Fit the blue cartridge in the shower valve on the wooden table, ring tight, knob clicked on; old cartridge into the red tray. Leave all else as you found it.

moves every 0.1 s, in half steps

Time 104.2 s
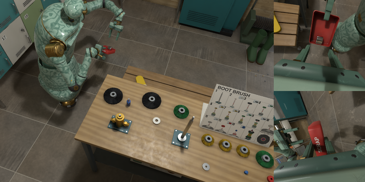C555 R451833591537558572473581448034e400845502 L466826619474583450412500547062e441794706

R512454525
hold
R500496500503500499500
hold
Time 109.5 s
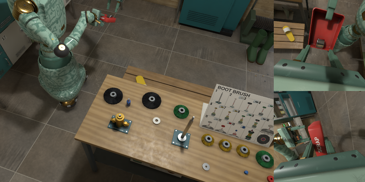C555 R453756594539556573474583450034e399739491 L466755619474583451412500547062e429715697

B501496500
B504491499
B507486498
B509481498
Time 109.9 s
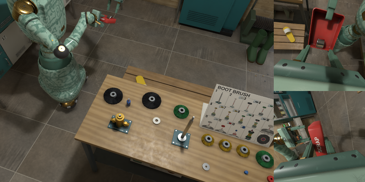C555 R453756590539556573474583450034e400739487 L467755615474583451412500547062e430715693

B511476498
B513472497
B515467496
B516462496
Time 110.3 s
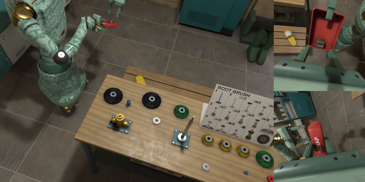C555 R456756579540556572474583450034e402739473 L469755604473583451412500548062e434715680

B518459496
B520455495
B522452495
B523449495
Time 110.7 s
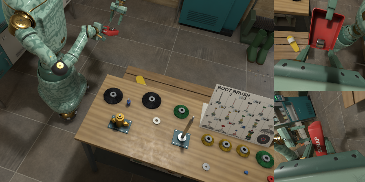C555 R460756555541556572473583451034e404739452 L474755579473583451413500549062e439715658

B524446494
B525444494
B526443494
B527442494
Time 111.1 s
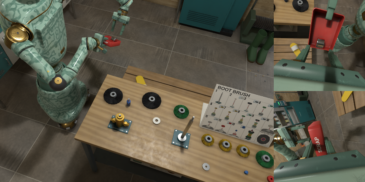C555 R464756530542556571472583451034e407739426 L478755555472583452414500550062e446715631

B528440494
B527440494
B527439494
L497498501 B526440494
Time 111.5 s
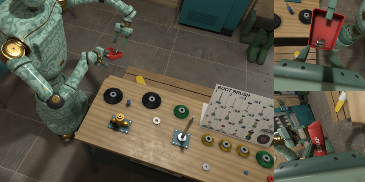C555 R470756496543556570471583452034e410739396 L484755520471583452415500552062e452715601

B526442494
B526443494
B525445494
B524447494
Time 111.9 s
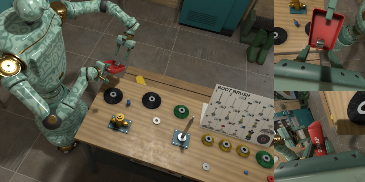C555 R474756468545556570470583452034e412739369 L489755492470583453416500554062e458715573

B523449494
B521452495
B520456496
B518460496
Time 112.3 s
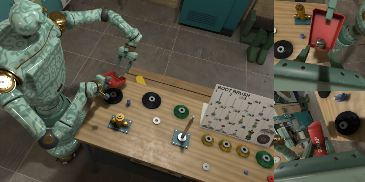C555 R476756443546556569469583453034e414739345 L492755467469583454416500555062e463715549

B516464496
B515467496
B513472497
B510477498
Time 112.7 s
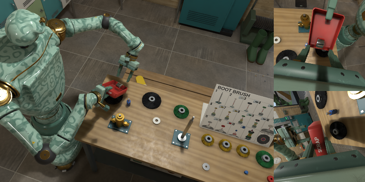C555 R478756426546556569469583453034e414739329 L494755450469583454417500556062e465715532

B508482498
B506487499
B504492499
hold
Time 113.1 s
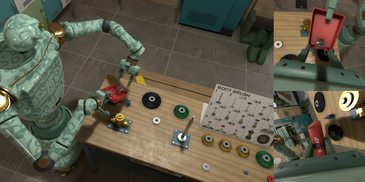C555 R479756419547556568469583453034e414739323 L494755443468583454417500556062e467715525

hold
L497502501500500500484
L490514486502498501500
L482530473502498504500
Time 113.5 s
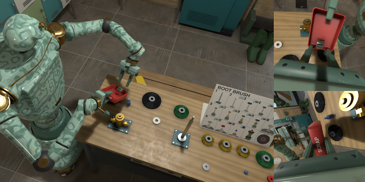C555 R479756420547556568469583453034e415739322 L494757442468583454417499556046e467715524

L480536472
L483534479
L483532482
L485530483
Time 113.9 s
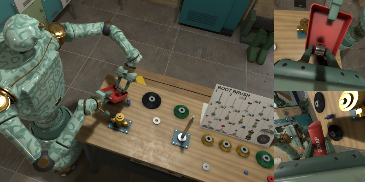C555 R479756420547556568469583453034e415739322 L490764437467583455417498556046e467719522

L490522486
L496514492
L496508495
L495508497
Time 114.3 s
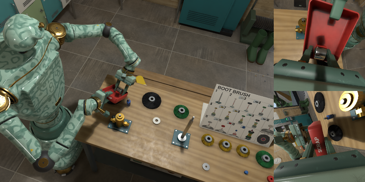C555 R479756420547556568469583453034e415739322 L489768435467583454417498556046e468721521

hold
hold
L498498499
L498498499500500500460
L498498499500500500460
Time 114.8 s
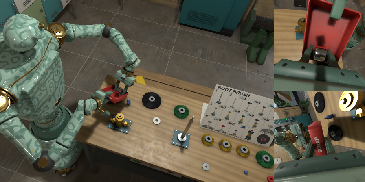C555 R479756420547556568469583453034e414739322 L488769434467583454417498556046e467722521

L500500500500500500460
L499500502500500500490
L499500502500500500490
L499498502500500500490
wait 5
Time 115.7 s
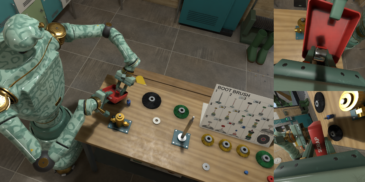C555 R479756420547556568469583453034e415739322 L488769434467583454417498556031e467722521

L507478512
L516458523
L526448537497512493500
L532452543491526484500
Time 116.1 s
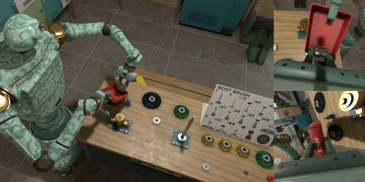C555 R479756420547556568469583453034e414739322 L492762439467583455419500558031e467718523

L531478540483542475500
R499498497 L527506535479556467500
R506490480501498498500 L523522530478562464500
R512478460503494499500 L523526527479564462500
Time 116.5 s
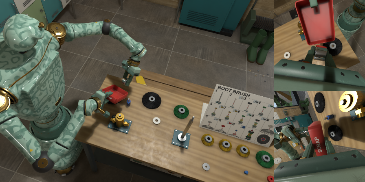C555 R479756418547556569469583453034e414738321 L498761447469584455449526582031e466720525

R516474451504494498500 L524526525479564462500
R516474451504494498500 L524526525479564462500
R515474452504494498500 L523526527479564462500
R516474451502494497500 L522526529479566462500
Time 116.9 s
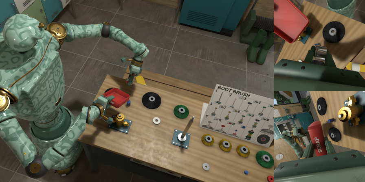C555 R482751409544554572472584454034e411733315 L503766452471585456494545589031e464725524

R516474451502494497500 L521528526479566462500
R516474451504494498500 L519530525482566462500
R516474451504496498500 L517530521482566462500
R514476454504496498500 L517532521481566463500
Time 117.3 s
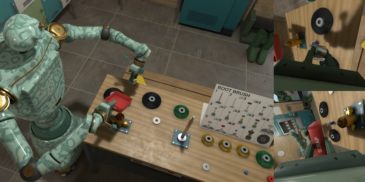C555 R486745397541551576476586455034e408730311 L508773458473586457555550567031e463730523

R510484471 L515534517481566463500
R504494491500498500500 L513536516483566465500
L510538514483566465500
L507540512483566465500
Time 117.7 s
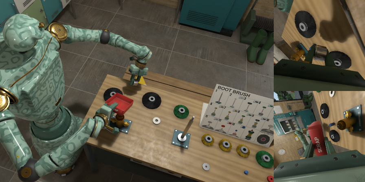C555 R488743393540550577477587456034e407729310 L511781461475587457590538524031e462736520

R497500501 L506540509483568465500
L504542508484568466500e490536479
L504544508484568466500
L503546507483564467500
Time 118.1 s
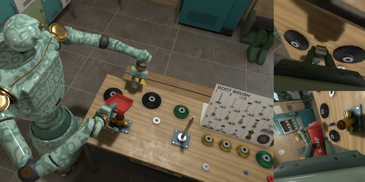C555 R488743393540550577477587456034e407729310 L512791463476588459595513472031e460743516

L502550504488546478500
L502552501494526487500
L500540500
L499524502499502497500
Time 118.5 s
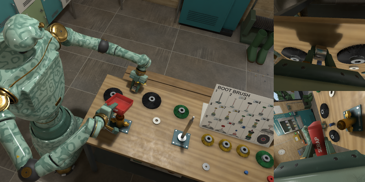C555 R488743393540550576477586456034e407729310 L513801463476588459587500450031e459747512

L499510502
hold
hold
L500502500
L500506500
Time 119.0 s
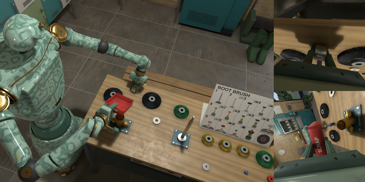C555 R488743393540550577477587456034e407729310 L513802464476588459587500450031e458748512

hold
hold
hold
L498504499
L498502499501500498519
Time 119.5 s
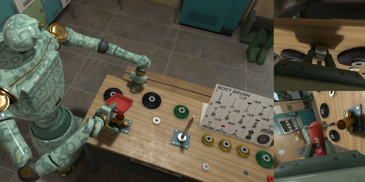C555 R488743393540550577477587456034e407729310 L513802464476588459587500450031e459748512

hold
L500498500
hold
hold
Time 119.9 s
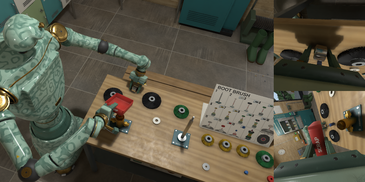C555 R488743393540550577477587456034e407729310 L513803464477588459587500450050e458748512

hold
hold
L501472503
L503446507498504496524
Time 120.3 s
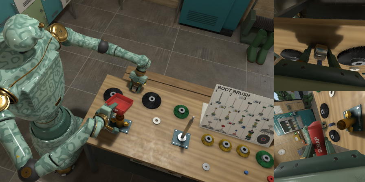C555 R488743393540550577477587456034e407729310 L513801464477588459587500450050e458747513

L503444507495520475500
L501458503492536454500
L499470502494544443500
L498476499497546440500
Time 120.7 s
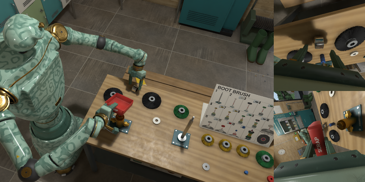C555 R488743393540550577477587456034e407729310 L514791465494591459570475433074e453747521

L498484499501548441500
L498488499504548440500
L500492500508546441500e452526521
L500494500514546440500
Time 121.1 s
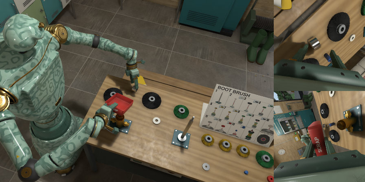C555 R488743393540550577477587456034e407729310 L514788464520589459526455414074e444752528

L500498500517544439500
L499500502518542440500
L498502503523542441500
L501502503527542441500
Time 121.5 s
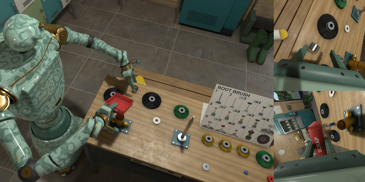C555 R488743393540550577477587456034e407729310 L514788465546580461478468408074e433755532

L499504502531538442500e452516511
L499504502532534444500
L499502502519520464500
hold
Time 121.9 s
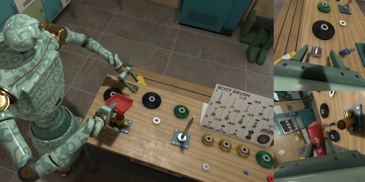C555 R488743393540550577477587456034e407729310 L513789465563568463451498413074e425757534

L500500500501500498500
hold
hold
hold
hold
